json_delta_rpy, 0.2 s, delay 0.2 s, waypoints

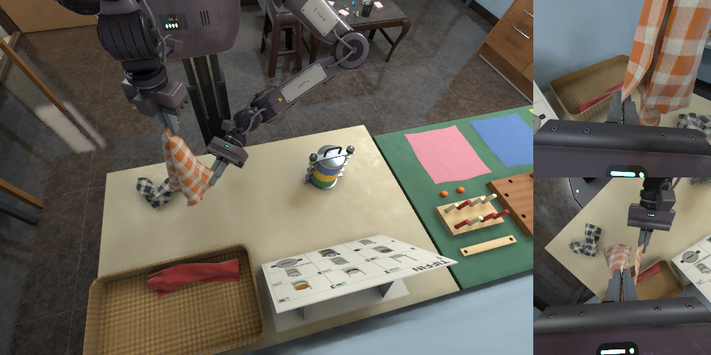R 411 -79 409, 0 0 -100, 55 84 0, 3. L 452 -31 215, 70 -66 -29, -70 -71 -9, 2. Base. Camera 838 35 844, -49 13 -86, 24 97 1

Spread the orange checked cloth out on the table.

{"right": {"position": {"x": 16.4, "y": 3.6, "z": -7.2}, "rotation": {"roll": 0.1, "pitch": -0.3, "yaw": 16.1}, "grip": 0.00}, "left": {"position": {"x": 15.3, "y": 36.1, "z": 2.1}, "rotation": {"roll": 6.7, "pitch": 3.8, "yaw": -5.0}, "grip": 0.00}, "base": {"forward": 0.4, "left": -0.1, "turn_left": 0.0}}
